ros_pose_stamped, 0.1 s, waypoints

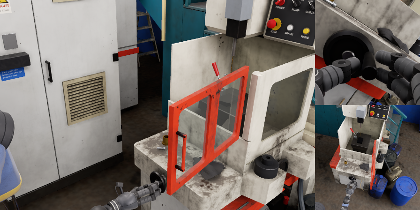R 595 -422 835, 100 -8 0, -7 -88 48, 22, tips 0 -23 176, 15 21 178, -15 22 178. Camera -129 -1199 1756, 62 65 -45, 73 -69 1
pose: {position: {x: 0.5953, y: -0.4221, z: 0.8349}, orientation: {x: 0.693, y: 0.147, z: 0.676, w: 0.202}}
gripper: {position: 0.0221}
thumb: {thumb_x: 0.0000, thumb_y: -0.0231, thumb_z: 0.1760}
index: {index_x: 0.0152, index_y: 0.0214, index_z: 0.1779}
middle: {middle_x: -0.0152, middle_y: 0.0217, middle_z: 0.1776}

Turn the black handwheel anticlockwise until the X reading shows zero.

pose: {position: {x: 0.5957, y: -0.4213, z: 0.8376}, orientation: {x: 0.707, y: -0.061, z: 0.704, w: -0.005}}
gripper: {position: 0.0219}
thumb: {thumb_x: 0.0000, thumb_y: -0.0223, thumb_z: 0.1760}
index: {index_x: 0.0152, index_y: 0.0210, index_z: 0.1780}
middle: {middle_x: -0.0152, middle_y: 0.0216, middle_z: 0.1775}
